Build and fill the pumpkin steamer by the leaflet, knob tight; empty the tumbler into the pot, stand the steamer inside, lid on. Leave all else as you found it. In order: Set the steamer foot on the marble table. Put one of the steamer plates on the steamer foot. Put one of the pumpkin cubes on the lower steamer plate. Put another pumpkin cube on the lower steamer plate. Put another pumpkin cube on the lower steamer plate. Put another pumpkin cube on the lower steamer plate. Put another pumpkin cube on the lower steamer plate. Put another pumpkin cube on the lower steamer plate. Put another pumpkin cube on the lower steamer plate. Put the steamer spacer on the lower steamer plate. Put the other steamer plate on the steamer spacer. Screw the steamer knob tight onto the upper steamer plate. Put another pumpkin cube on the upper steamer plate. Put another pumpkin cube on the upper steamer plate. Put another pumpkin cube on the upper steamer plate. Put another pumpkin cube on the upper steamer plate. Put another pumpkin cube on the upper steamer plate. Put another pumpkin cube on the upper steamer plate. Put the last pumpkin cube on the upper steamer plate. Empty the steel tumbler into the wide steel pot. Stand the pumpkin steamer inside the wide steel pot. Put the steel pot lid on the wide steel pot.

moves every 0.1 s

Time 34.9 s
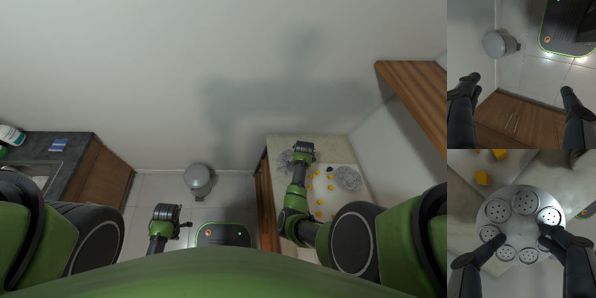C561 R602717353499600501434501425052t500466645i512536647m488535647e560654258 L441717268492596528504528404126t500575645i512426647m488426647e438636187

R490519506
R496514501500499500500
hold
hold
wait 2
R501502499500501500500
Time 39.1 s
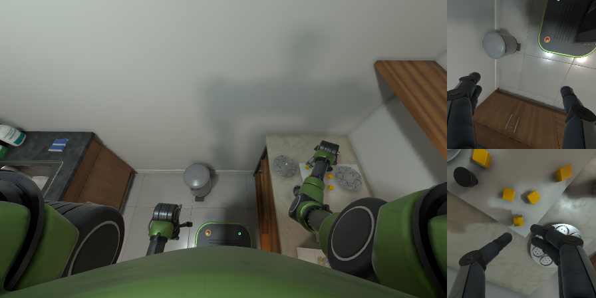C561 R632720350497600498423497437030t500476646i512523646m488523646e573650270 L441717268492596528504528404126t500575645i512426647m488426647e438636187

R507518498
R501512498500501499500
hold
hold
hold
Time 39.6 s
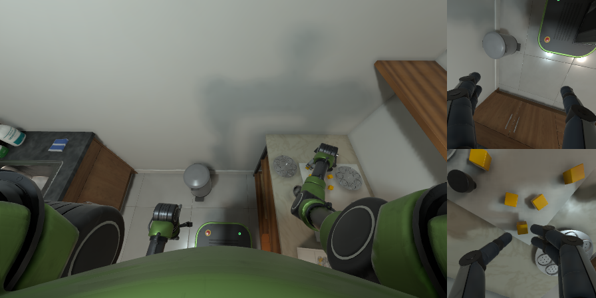C561 R635726349497600498421496438030t500476646i512523646m488523646e574649271 L441717268492596528504528404126t500575645i512426647m488426647e438636187

R499504499501499500500
R498509499501498500500
R498517499501497500500
R498520500500497500500
R498519499
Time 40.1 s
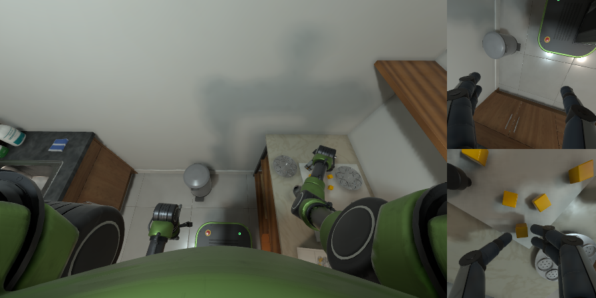C561 R635730349497600498423497436030t500476646i512523646m488523646e575648272 L441717268492596528504528404126t500575645i512426647m488426647e438636187

R498515499
R498509499
R499504499
hold
hold
hold
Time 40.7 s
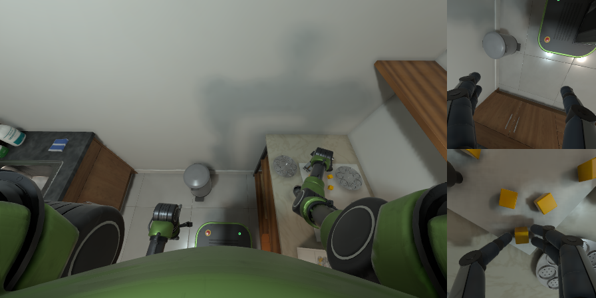C561 R634735349497600498424497435030t500476646i512523646m488523646e576648273 L441717268492596528504528404126t500575645i512426647m488426647e438636187

Rt500506500i500496500m500495500
R499498499
Rt500506500i500496500
R499496499t500506500i500496500m500495500
R499491499t500501500i500496500m500495500
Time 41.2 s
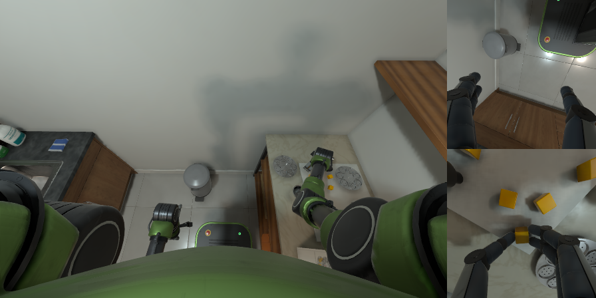C561 R634734349497600498424496436019t500482646i512519647m488518647e575648273 L441717268492596528504528404126t500575645i512426647m488426647e438636187

R499485499t500502499i500499500m500499500
R494479499t500507497i500496498m500496498
R487475500500501500500t500512495i500494497m500494497
R473476501500503500500t500512495i500493497m500492497
R461479501500505500500i500492498
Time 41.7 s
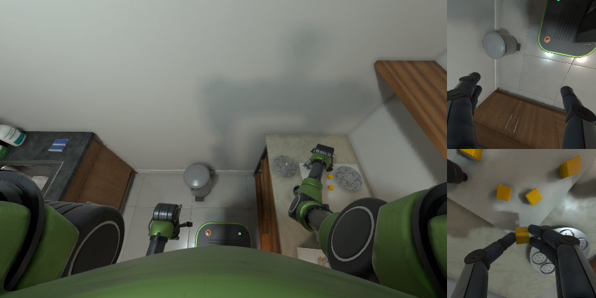C561 R629726350497600498423497437017t500484645i512519646m488518646e572650270 L441717268492596528504528404126t500575645i512426647m488426647e438636187

R453482501500507500500t500510497
R452485501500507500500
R459492501500506500500
R469501500500504500500
R482509500
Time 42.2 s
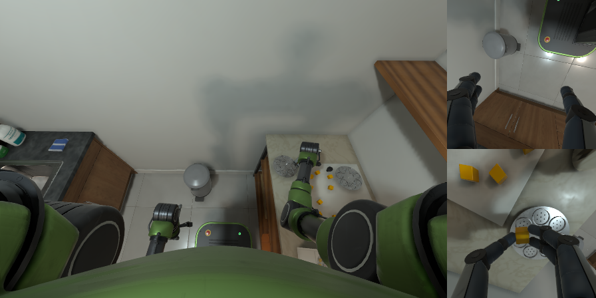C561 R613722351498600499418497443017t500484645i512519646m488518646e564653264 L441717268492596528504528404126t500575645i512426647m488426647e438636187

R491513499500501501500
R496511499
hold
hold
hold
hold
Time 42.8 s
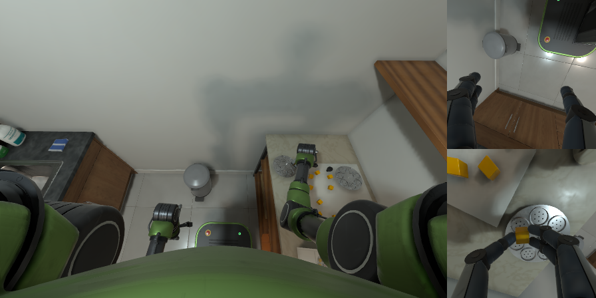C561 R611726350497600498417497444017t500484645i512519646m488518646e563653264 L441717268492596528504528404126t500575645i512426647m488426647e438636187

R501507501496500499500
R502515502493500499500
R502520503493500499500
R501519501
R500512500
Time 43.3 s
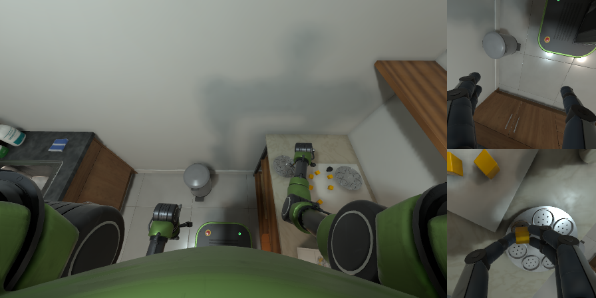C561 R612732351498600491417493444017t500484645i512519646m488518646e565651269 L441717268492596528504528404126t500575645i512426647m488426647e438636187

hold
R499501499
hold
hold
hold
R500500500t500505499i500496499m500496499
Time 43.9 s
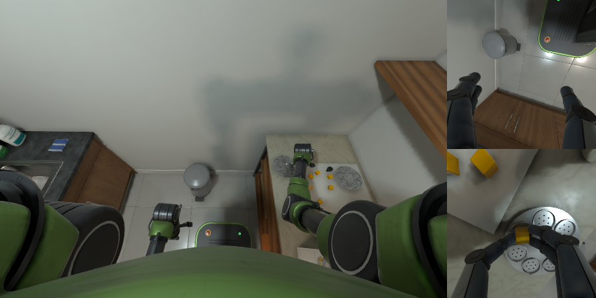C561 R612733351498600491417493444017t500484645i512519646m488518646e566651270 L441717268492596528504528404126t500575645i512426647m488426647e438636187

Rt500501500i500499500m500499500
R500500500t500499500i500502500m500502500
R500499499t500497500i500503500m500503500
R500491499t500496500i500504500m500504500
R500482498500501500500t500496500i500504500m500504500
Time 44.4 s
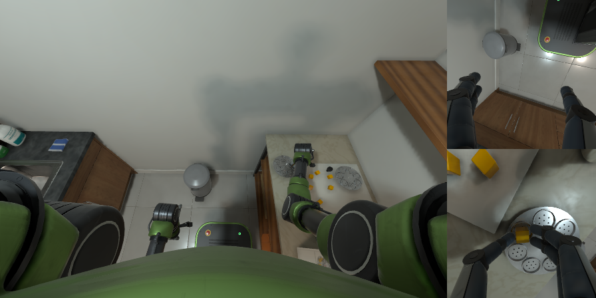C561 R612732351498600491417493444025t500480646i512522647m488522647e566651270 L441717268492596528504528404126t500575645i512426647m488426647e438636187

R503472497500504500500t500496500i500501500m500502500
R508468493501510500500
R517473486501520500500t500498500
R525482479502530500500
R533489475502538500500
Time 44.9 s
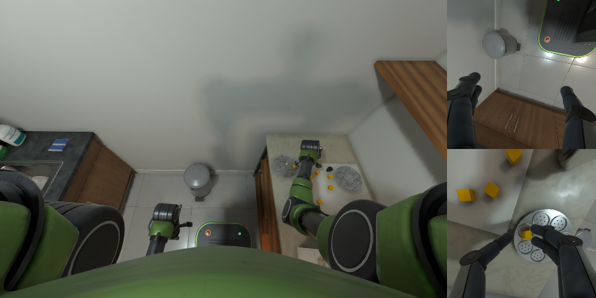C561 R618722347496600494406494465029t500476646i512523647m488523647e566652267 L441717268492596528504528404126t500575645i512426647m488426647e438636187

R536492473503542499500
R538493472503544498500
R536495472502543498500
R531501475502537498500
R524507480501529498500
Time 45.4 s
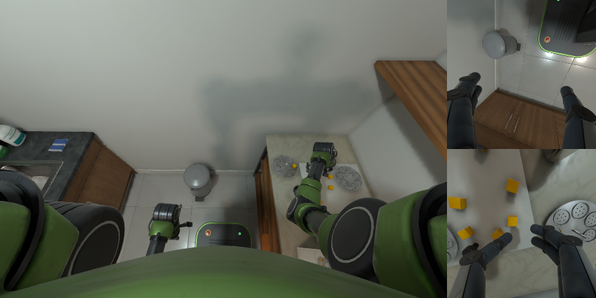C561 R632721336496600501403496522029t500476646i512523647m488523647e570651268 L441717268492596528504528404126t500575645i512426647m488426647e438636187

R515513487500519498500
R508516493500510499500
R502512497
hold
hold
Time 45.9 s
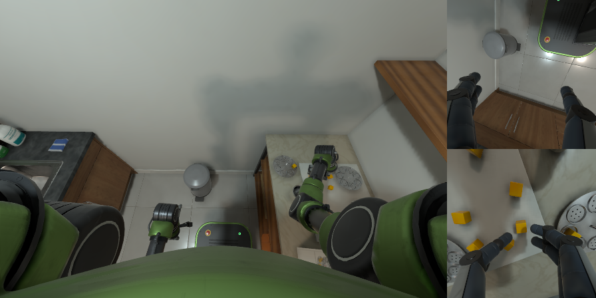C561 R635726334497600502406497535029t500476646i512523647m488523647e572650270 L441717268492596528504528404126t500575645i512426647m488426647e438636187

R499500499
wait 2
R499504500
R499510500500499500500
R499517500
R499521499500499500500
